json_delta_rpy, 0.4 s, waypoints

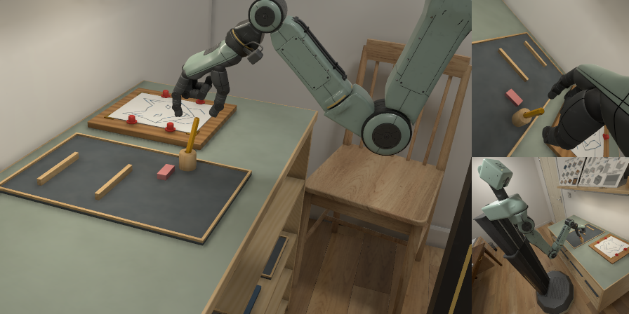R 444 339 147, 8 -5 -99, 68 73 2, 28, tips 11 33 147, 27 108 150, 8 53 90, -13 48 79. Camera -499 964 616, 70 -54 -46, -59 -81 6

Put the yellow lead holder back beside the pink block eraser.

{"arm": {"position": {"x": 42.1, "y": -44.9, "z": 76.6}, "rotation": {"roll": -0.2, "pitch": 0.2, "yaw": 0.0}, "thumb": {"thumb_x": 0.1, "thumb_y": 0.2, "thumb_z": 0.0}, "index": {"index_x": 0.1, "index_y": 0.0, "index_z": 0.0}, "middle": {"middle_x": -0.1, "middle_y": 0.0, "middle_z": -0.6}, "ring": {"ring_x": 0.0, "ring_y": -0.4, "ring_z": -0.2}}}
